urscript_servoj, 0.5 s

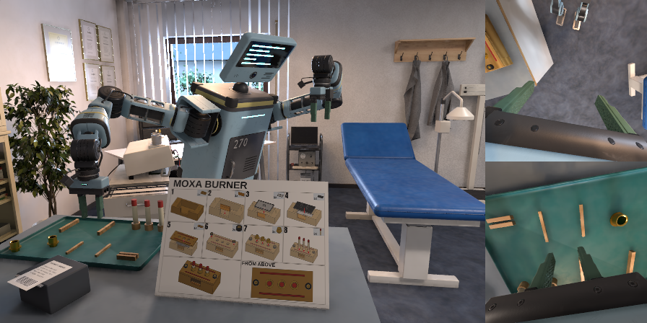R joints 79 134 -96 96 -72 63 15, 27 -722 111, -1 0 -100, -85 -52 1, 41. L joints 121 18 -69 91 105 -114 79, 428 61 374, 0 0 -100, 0 100 0, 110. Torso joints 477. Base. Camera 1073 -1267 512, -61 77 -21, 79 62 -1
servoj([1.3866, 2.3407, -1.6826, 1.6783, -1.2650, 1.1050, 0.2700]) # right
rq_move(159) # right
servoj([2.1060, 0.3098, -1.1983, 1.5937, 1.8370, -1.9982, 1.3870]) # left
rq_move(0) # left
set_torso([0.477])
set_base([0.000, 0.000, 0.0000])

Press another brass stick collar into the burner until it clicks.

servoj([1.5593, 2.2546, -1.8830, 1.2213, -1.1870, 1.1447, -0.1211]) # right
servoj([2.1070, 0.3093, -1.1982, 1.5926, 1.8370, -1.9992, 1.3865]) # left
set_base([0.000, 0.000, 0.0002])
